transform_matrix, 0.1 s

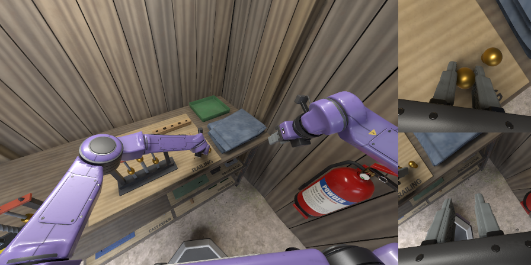R 423 -319 315, 43 0 -90, 0 -100 0, 32. L 586 -63 46, 41 -16 -90, -36 -93 0, 26. Base. Head -5 46. Camera 131 -7 682, 69 -6 -72, -9 -100 0
right matrix: 0.905 -0.004 0.426 0.423 -0.004 -1.000 0.000 -0.319 0.426 -0.002 -0.905 0.315; gripper: 0.032
left matrix: 0.840 -0.356 0.409 0.586 -0.319 -0.935 -0.157 -0.063 0.438 0.001 -0.899 0.046; gripper: 0.026
base: 0.000 0.000 0.000
head: -0.086 0.802

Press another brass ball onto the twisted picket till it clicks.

right matrix: 0.905 -0.004 0.426 0.422 -0.004 -1.000 0.000 -0.319 0.426 -0.001 -0.905 0.315
left matrix: 0.848 -0.331 0.413 0.586 -0.297 -0.944 -0.146 -0.061 0.438 0.001 -0.899 0.105; gripper: 0.000
